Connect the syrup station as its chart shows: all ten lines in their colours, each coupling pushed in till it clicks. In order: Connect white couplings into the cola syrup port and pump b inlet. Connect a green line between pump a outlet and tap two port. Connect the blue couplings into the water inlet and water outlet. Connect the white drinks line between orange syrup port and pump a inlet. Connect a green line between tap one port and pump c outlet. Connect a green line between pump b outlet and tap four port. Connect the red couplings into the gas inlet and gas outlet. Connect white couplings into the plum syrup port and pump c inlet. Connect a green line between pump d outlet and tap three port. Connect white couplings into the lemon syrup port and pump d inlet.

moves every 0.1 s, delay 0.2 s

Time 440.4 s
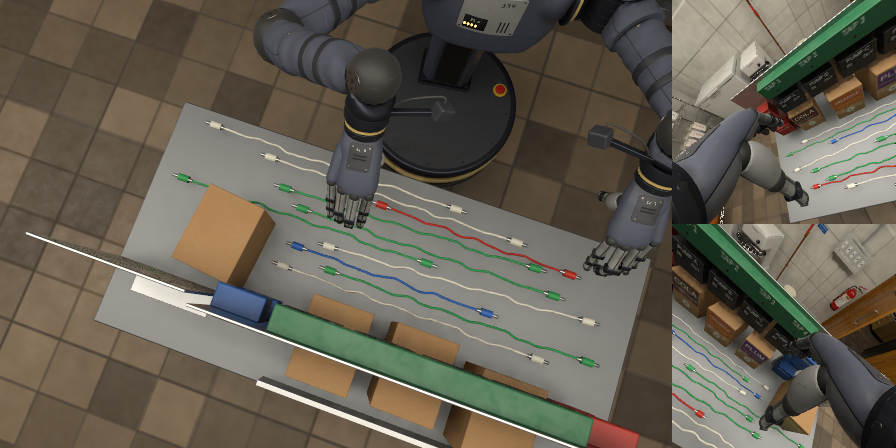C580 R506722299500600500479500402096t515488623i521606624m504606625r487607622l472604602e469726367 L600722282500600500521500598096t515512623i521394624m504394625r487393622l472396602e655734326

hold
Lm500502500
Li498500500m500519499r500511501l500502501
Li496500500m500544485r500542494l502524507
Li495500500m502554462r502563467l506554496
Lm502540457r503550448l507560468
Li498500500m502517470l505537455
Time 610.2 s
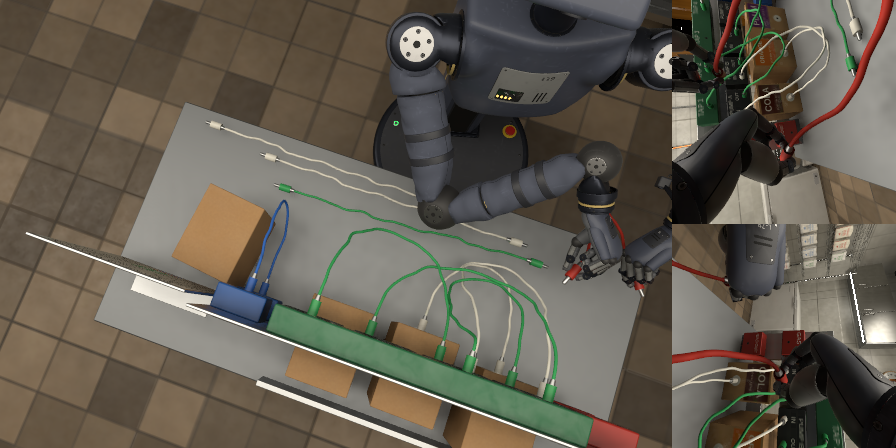C580 R609768270459572443569484429004t514534624i516560625m506545563r490543556l478542551e548782303 L651791266518570431597499525006t515468623i516440625m506454562r490457555l478458550e725743355

hold
hold
hold
hold
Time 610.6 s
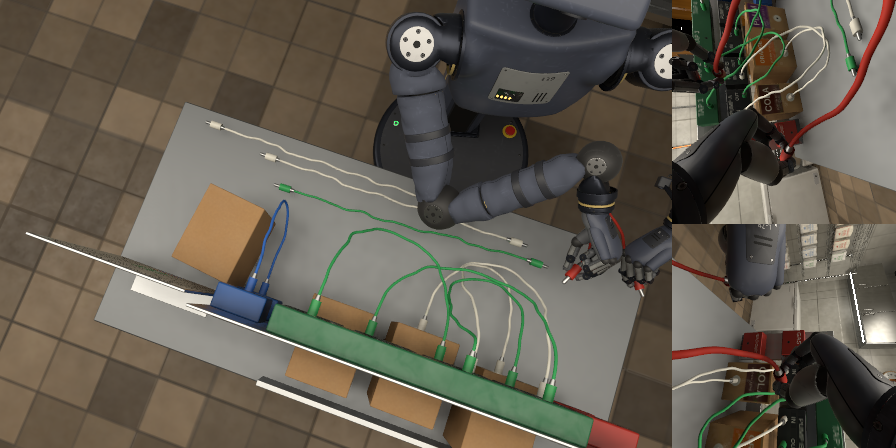C580 R609768270459572443569484429004t515534624i516561625m506545563r490543556l478542551e548782303 L651791266518570431597499525006t515468623i516440625m506454562r490457555l478458550e725743355

hold
hold
hold
hold
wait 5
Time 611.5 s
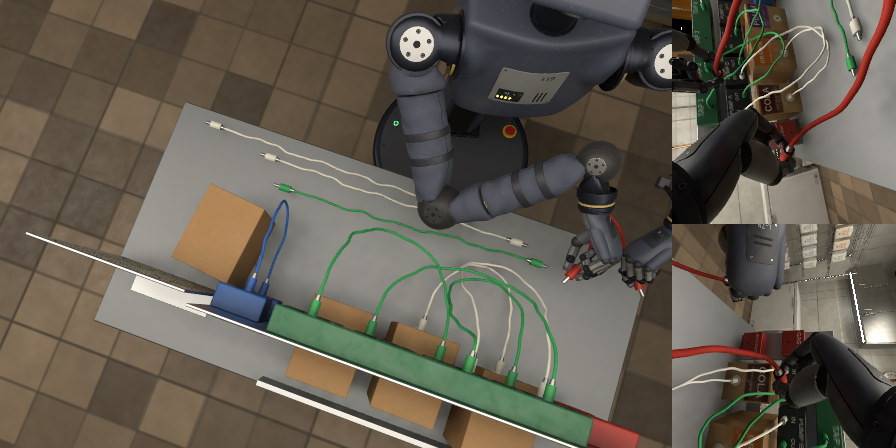C580 R609768270459572443569484429004t515534624i516561625m506545563r490543556l478542551e548782303 L651791266518570431597499525006t515468623i516440625m506454562r490457555l478458550e725743355

hold
R499500501499496499500e490497496 L500500501500506500500
R499500501498491499500e480494493 L501500501501512500500
R498500501498488498500e473493492 L502500500501515500500t501488497i502513496
R498500501498487498500e470493492 L502500500501517500500t501487496i502514495
R497500501498486498500e468492493 L502500499500518500500t501484495i503517494
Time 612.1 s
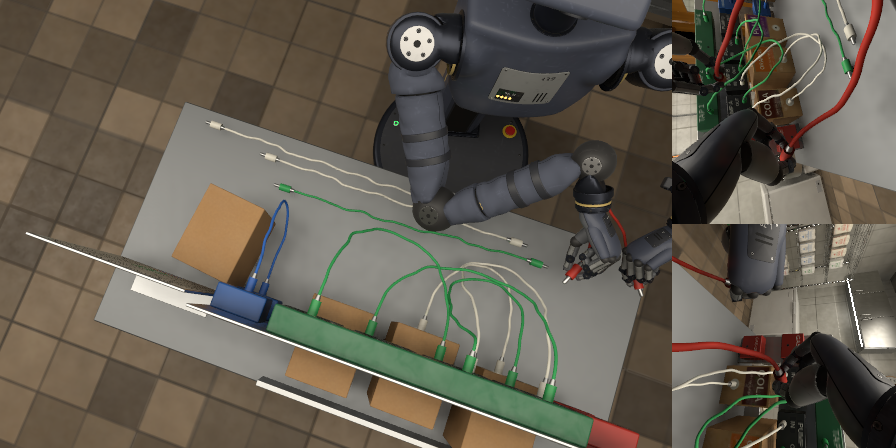C580 R609768270463571440573482434004t515534624i516561625m506545563r490543556l478542551e544781302 L651791267512570430599499516006t515467623i516440625m506454562r490457555l478458550e725742357

R498500501498486498500e468492495 L502500499500518500500t502480493i503519492
R498499500498486497500 L501501500501518500500t503478492i504522491
R499498499498486497500 L500502499501518501500t502481493i503519492
R504493492499488498500 L495508492500516501500t502488496i502511496
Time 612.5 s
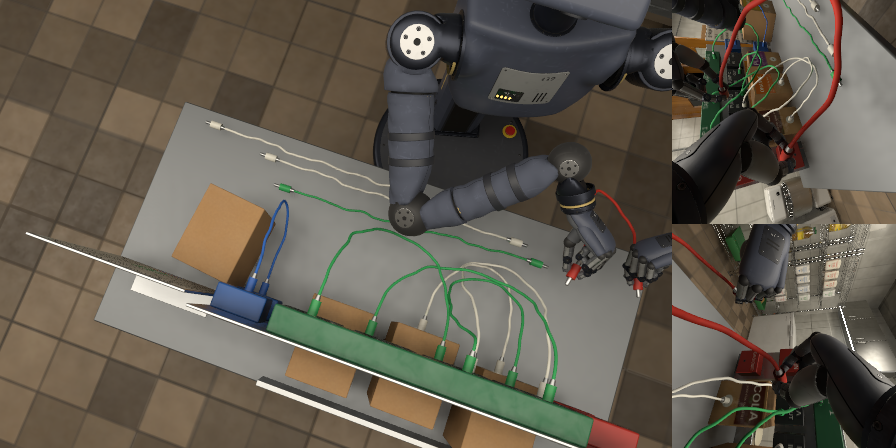C580 R609768270476570432583478449004t516534624i516561625m506545563r490543556l478542551e531777299 L651791266496570429600499494005t515468624i516440625m506454562r490457555l478458550e725742357

R511489483499491499500 L491513484500512500500t502490497i502510497
R520489471 L485514474500506500500
R527491462 L480511466
R530493459e522482492 L478508465t501488496i502513495
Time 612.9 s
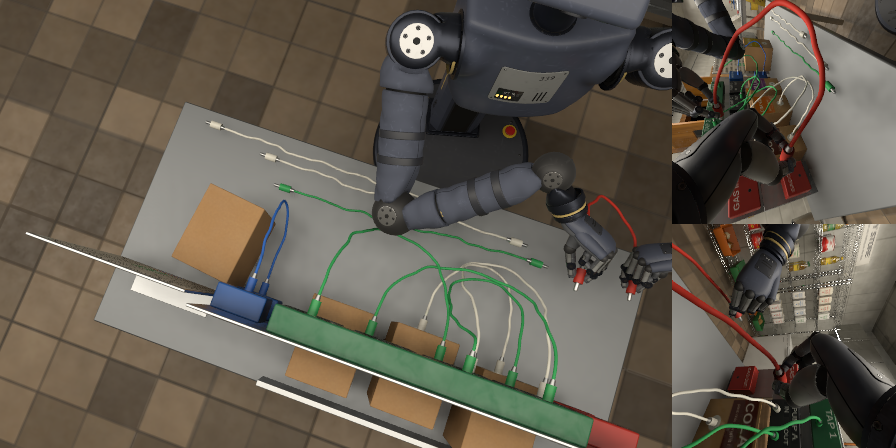C580 R612765266493568427591475467004t516534624i516561625m506545563r490543556l478542551e524777299 L649795263478571433595500469005t515467624i516440625m506454562r490457555l478458550e724746350

R530494458e516470489 L479506466t501485495i502515494
R525497459e508461488 L478508463t502482494i503518493
R518500459e503459490 L477511460t502479493i503520492
R508505459e498467494 L479515459500500500500t503476491i504522490
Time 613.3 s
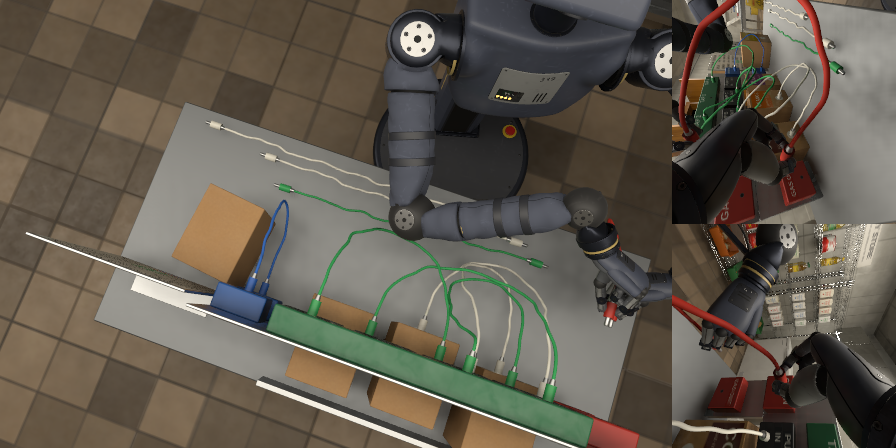C580 R624762249493568427591475468004t516534624i516561625m506545563r490543556l478542551e532768295 L640799248477571433594500467005t515468624i516440625m506454562r490457555l478458550e718755334

R499509460e495473496 L482519460t503474489i504525488
R492513463t503527488e491482498 L485522462
R488515465e494494499 L487523465
R489517469 L490521470
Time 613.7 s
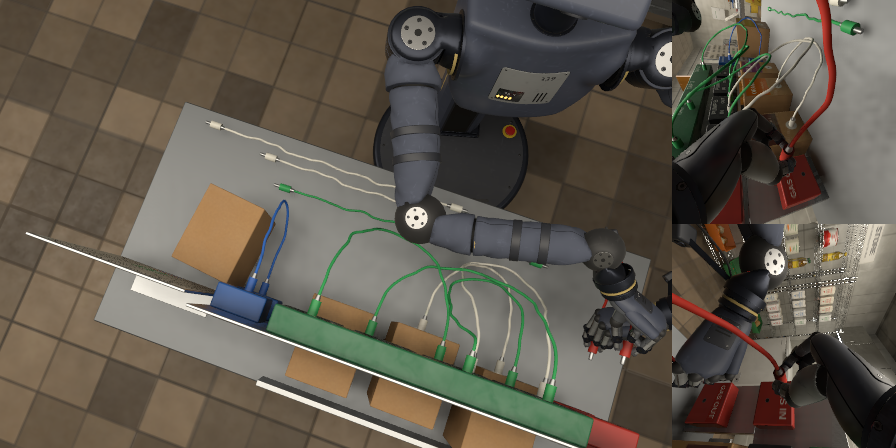C580 R629764232493568427591475468004t516534624i516561625m506545563r490543556l478542551e533753292 L631805231476571434594500467005t515467624i516441624m506454562r490457555l478458550e707762318

R492517473 L492520475e477510482
R495516478e503500500 L493517480
R497515482e502494500 L494516483
R498513484e503492500 L495515485
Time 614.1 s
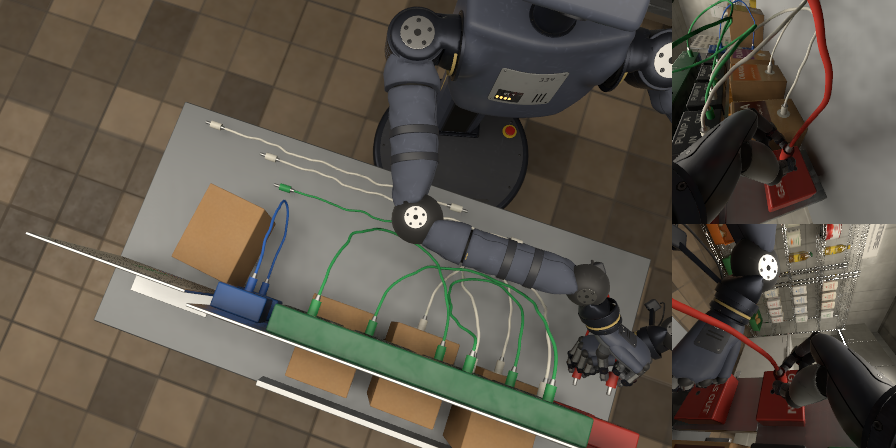C580 R624771218493568427591475468004t515534624i516561625m506545563r490543556l478542551e532752292 L626815217476571434594501467004t515467623i516440625m506454562r490457555l478458550e696768307

R498511486e504493500 L496511487t502482494i503518493
R499507492e503496500 L497506493t501490497i502510497
Re501498500
hold
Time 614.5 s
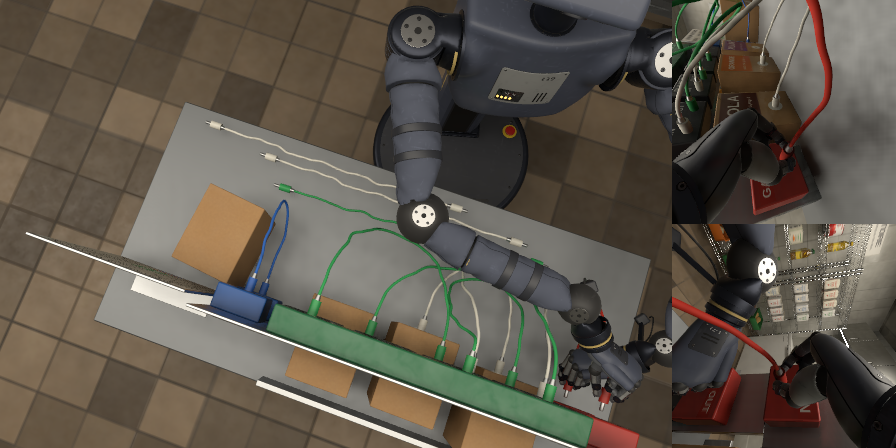C580 R623777211493568427591475468004t515534624i516561625m506545563r490543556l478542551e534749292 L624821210476571434594500467004t515467624i516440625m506454562r490457555l478458550e688771303

hold
R499499500
L500500500
hold
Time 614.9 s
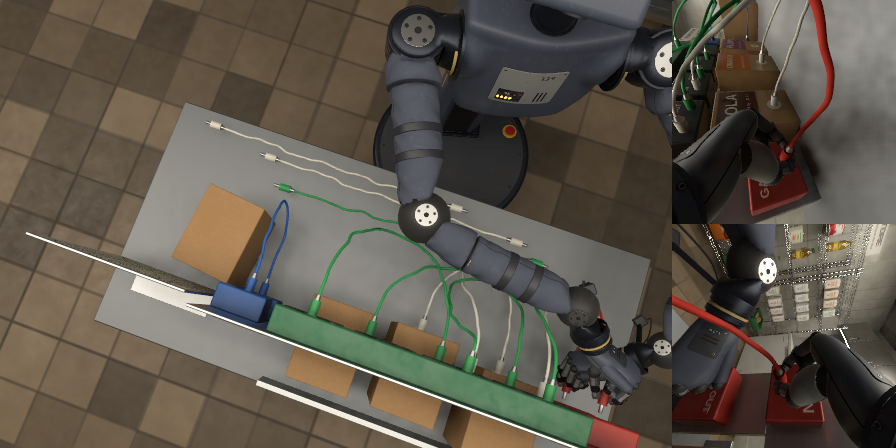C580 R623778210494568427591474468004t515534624i516561625m506545563r490543556l478542551e534749292 L623821210477571433594500467005t515467624i516440625m506454562r490457555l478458550e688772302

hold
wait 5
R500501499499500500500 L499499498503499499500
R500502497498500500500 L498499497505498498500
R499502495 L497499496
